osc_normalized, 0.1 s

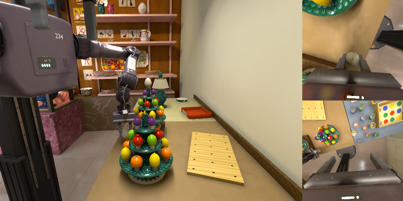R 393 -204 1352, 0 0 -100, 0 -100 0, 110. L 297 205 927, 0 -1 -100, -93 -38 0, 38. Base. Camera 603 -459 1290, -23 94 -25, 97 24 -2

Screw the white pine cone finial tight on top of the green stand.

[0.000, 0.000, 0.000, 0.000, 0.000, 0.000, -1.00, 0.043, -0.063, 0.131, 0.010, -0.002, 0.038, 0.48, 0.000, 0.000, 0.000]
